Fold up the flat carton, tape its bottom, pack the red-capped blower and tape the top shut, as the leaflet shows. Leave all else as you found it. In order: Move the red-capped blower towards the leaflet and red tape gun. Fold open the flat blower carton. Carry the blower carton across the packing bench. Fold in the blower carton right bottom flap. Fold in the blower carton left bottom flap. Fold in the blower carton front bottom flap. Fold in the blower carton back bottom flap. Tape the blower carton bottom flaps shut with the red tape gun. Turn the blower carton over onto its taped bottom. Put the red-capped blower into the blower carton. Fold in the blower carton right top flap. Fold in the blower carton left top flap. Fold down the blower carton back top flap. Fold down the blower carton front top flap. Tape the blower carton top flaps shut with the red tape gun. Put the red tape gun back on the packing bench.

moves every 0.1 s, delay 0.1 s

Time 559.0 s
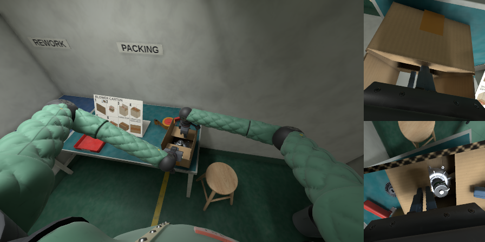C546 R507689390500600500473500404020e616616328 L493688364520564574404500526000e375592347 E505546

R498500485500500500540
R497500483500500500540
R497500482500500500532
R497500481
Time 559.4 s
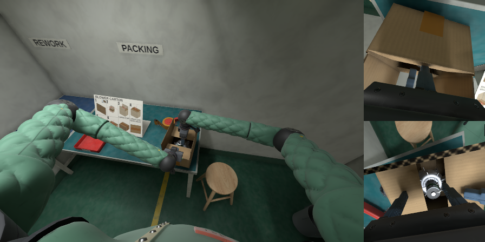C546 R506690384500600500473500404097e617618327 L493689364520564574404500526000e375592347 E505546

R496500481e500503499
R497500486e498501501 L500500498
hold
hold
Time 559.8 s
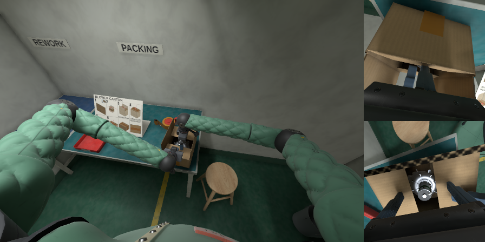C546 R504689378501600501473501404110e618618326 L493689364520564574404500526000e375592347 E505546

R500500497
L500498495
L495487480e494496498
L489475464501500500540
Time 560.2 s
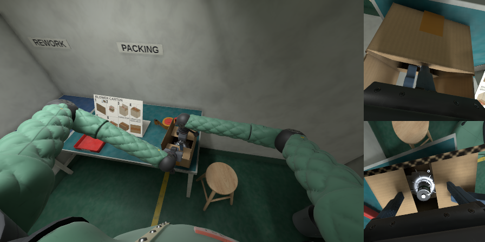C546 R504690377501600501473501404110e618618326 L493689364520564574404500526000e375592347 E505546

L480473463507500498540e470511476
L474478474514500497540e463518468
L469484484518501496530e462517464
L469487489520501495500e461518460
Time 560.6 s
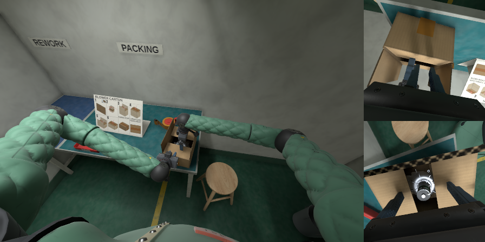C546 R504689377500600501473501404110e618618326 L486680352521559578404500526025e363595339 E505546

L468489491521501495500e463515460
L471489492521501496500e468513462
L476489501519501496500e473509466
L484491511515501497500e482504478
